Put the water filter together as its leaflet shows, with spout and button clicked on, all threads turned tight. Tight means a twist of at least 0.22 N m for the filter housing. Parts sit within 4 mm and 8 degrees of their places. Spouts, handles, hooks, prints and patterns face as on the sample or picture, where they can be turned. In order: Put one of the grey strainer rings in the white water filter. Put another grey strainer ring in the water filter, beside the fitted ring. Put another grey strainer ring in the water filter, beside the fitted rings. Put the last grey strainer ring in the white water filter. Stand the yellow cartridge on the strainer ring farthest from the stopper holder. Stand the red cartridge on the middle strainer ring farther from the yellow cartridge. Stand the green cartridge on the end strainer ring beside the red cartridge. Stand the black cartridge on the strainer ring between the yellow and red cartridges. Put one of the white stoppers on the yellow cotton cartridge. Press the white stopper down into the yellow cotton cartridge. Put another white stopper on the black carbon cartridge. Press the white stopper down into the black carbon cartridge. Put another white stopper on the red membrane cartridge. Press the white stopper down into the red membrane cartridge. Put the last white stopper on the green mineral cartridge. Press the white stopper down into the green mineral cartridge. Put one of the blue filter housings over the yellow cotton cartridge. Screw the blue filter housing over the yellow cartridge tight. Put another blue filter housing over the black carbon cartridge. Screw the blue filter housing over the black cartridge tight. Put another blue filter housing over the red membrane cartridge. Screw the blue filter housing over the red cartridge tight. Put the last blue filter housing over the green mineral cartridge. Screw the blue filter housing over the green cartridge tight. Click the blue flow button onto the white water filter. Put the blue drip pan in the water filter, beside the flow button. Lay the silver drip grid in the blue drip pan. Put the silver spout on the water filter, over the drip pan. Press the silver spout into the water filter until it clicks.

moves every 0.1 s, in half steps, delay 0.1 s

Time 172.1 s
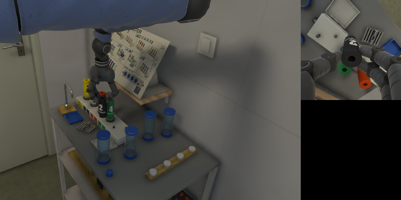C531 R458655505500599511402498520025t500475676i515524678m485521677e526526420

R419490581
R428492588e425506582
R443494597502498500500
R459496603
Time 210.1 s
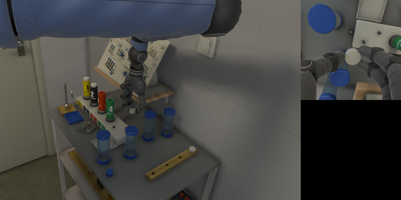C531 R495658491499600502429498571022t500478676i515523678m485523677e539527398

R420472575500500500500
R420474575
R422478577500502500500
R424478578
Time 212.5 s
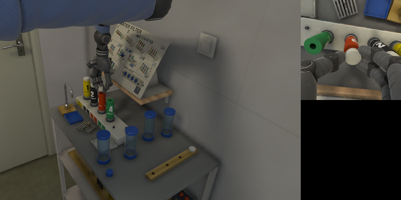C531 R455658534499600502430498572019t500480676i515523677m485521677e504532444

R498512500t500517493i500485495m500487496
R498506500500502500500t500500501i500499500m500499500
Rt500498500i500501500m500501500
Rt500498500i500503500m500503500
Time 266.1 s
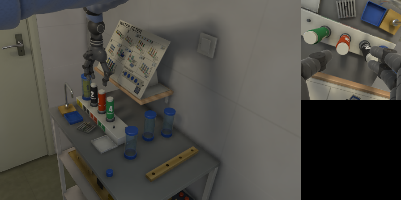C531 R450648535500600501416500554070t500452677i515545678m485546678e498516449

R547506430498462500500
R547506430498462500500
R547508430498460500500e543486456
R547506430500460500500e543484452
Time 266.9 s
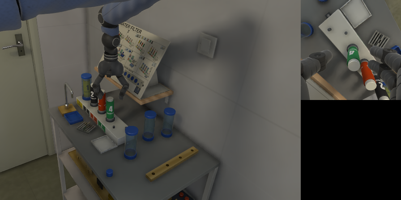C531 R470652506500600501400500500070t500452677i515545678m485546678e520509427

R545508430500462500500e553520431
R545508430498460500500e548526434
R545508430498460500500e544516434
R542506435500462500500e542524431
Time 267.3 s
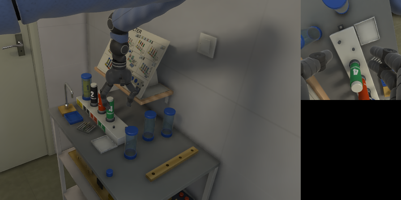C531 R481654491500600500404500471070t500452677i515545678m485546678e530510413

R542508435500462498500e543532428
R542508435500462498500e542540423
R539508439500462500500e535534428
R536508447498464500500e527518441
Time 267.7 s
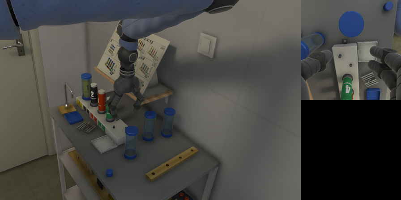C531 R490656478500600501416501445071t500452677i515545678m485546678e539515397

R529506456498466500500
R517504468500476500500
R509502481500484500500
hold
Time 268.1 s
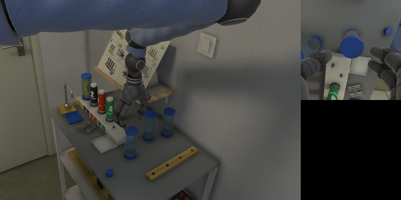C531 R497658468500600500431500427070t500452677i515545678m485546678e543517387

hold
hold
hold
R498510500
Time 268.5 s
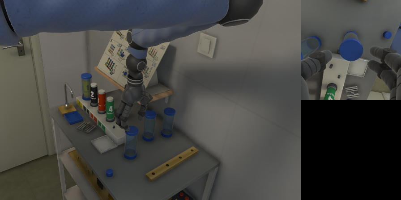C531 R498658467500600500434500425070t500452677i515545678m485546678e544517386

R498524500
R498536500
R498538502
R496532499
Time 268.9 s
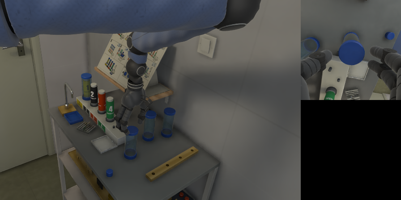C531 R498664468500600500434500425070t500452677i515545678m485546678e543520388

R496524497t500504500i500496500m500496500e500526502
Rt500505500i500495500m500495500e501524496
R498500500t500505500m500495500
R498498500500500500500t500505500i500495500m500495500
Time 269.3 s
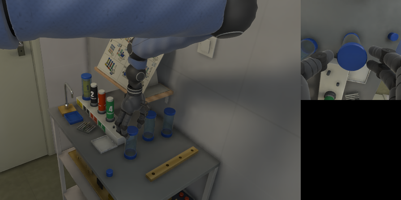C531 R498669468500600500434500425064t500456677i515542678m485542678e543525388

Rt500505500i500495500m500495500
R496498497498500500500t500505500i500495500m500494500
R496496497498500502500t500505500i500495500m500494500
Rt500506500i500495500m500494500
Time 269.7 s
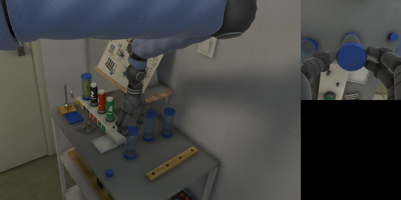C531 R498669468500600499434499425053t500461677i515537678m485537678e543525389

Rt500501499i500500501m500499499
Rt500508498i500495499m500494498
R498498500t500516496i500489498m500488497
Rt500521494i500484496m500483496
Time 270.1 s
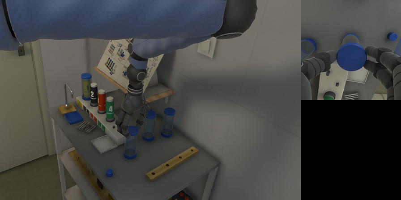C531 R498669468499600499434498425050t500463677i515536678m485536678e543525389

hold
R496494497t500520494i500484496m500482496
R496478497500498500500
R496460499500496500500
R489444508500488500500
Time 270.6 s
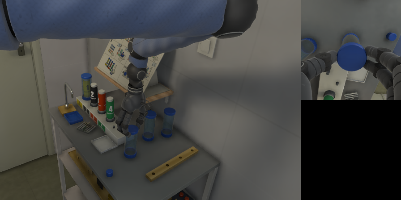C531 R498667468499600499434498425048t500464676i515535678m485535678e543524388

R481434517500478500500e492466515
R471430530500470500500e485458530
R464432539498464500500
R459436543498462498500
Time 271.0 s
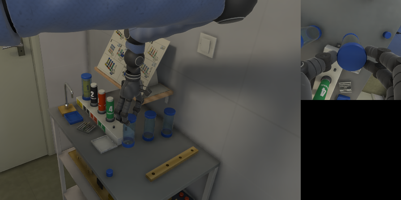C531 R494654472499600499448498414048t500464676i515535678m485535678e542517390

R459440543500460498500
R459440543500460500500
R459442543500462500500
R459446543500462500500
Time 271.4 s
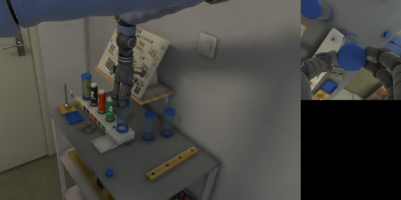C531 R486642482500600498475498403048t500464676i515535678m485535678e537509399

R457446544500462500500e469464546
R457448546500462500500e464464549
R457446548500462500500e462464549
R459450546500462500500
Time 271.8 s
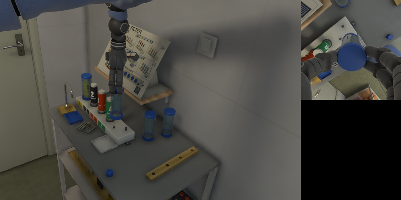C531 R477631492500600498503498400048t500464676i515535678m485535678e531501409

R458452548500462500500
R458458548500462500500
R458460552500462500500
R458466554500462498500
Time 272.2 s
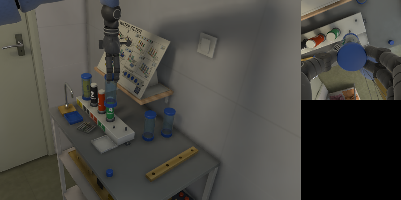C531 R469622502501600498531498405048t500464676i515535678m485535678e523494418

R455474558500462498500
R457482560500462500500e450486553
R458486563502462500500e448488553
R459490561502462500500
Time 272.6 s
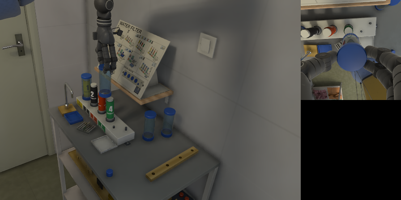C531 R461618515501600498556497417048t500464676i515535678m485535678e513490429

R458492563502462500500
R458496563500462500500
R460498563500462498500
R458500563502462498500
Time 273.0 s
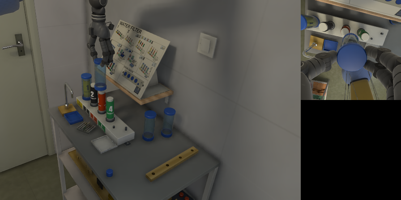C531 R452617529502600498577498436048t500464676i515535678m485535678e501488440

R460502563502462500500
R461504559502462500500
R463506557502462500500
R466510550500464498500
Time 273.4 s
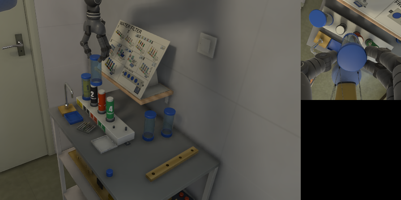C531 R445618542502600499592498460048t500464676i515535678m485535678e488488450

R472512542500468498500
R480508529502476500500
R490504515502484500500
R495500503
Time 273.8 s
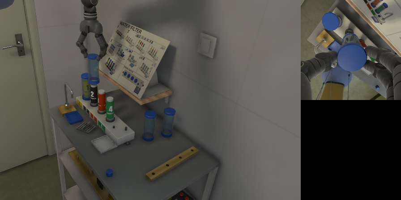C531 R440621550502600499598498480048t500464676i515535678m485535678e478490457

R496498499
hold
hold
hold
hold
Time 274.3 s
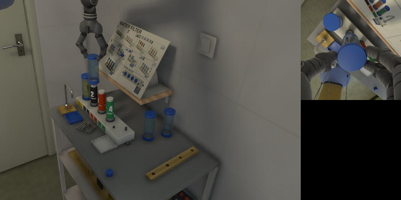C531 R440621551502600500598498482048t500464676i515535678m485535678e477490458

R496498499
hold
hold
hold
R496504501502500500500
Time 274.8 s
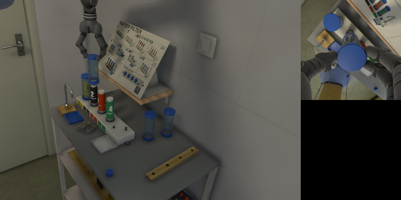C531 R440622551502600500598498482048t500464676i515535678m485535678e477490458

R497512504504500501500
R498524502
R498534500502500500500e495524509
R496550499
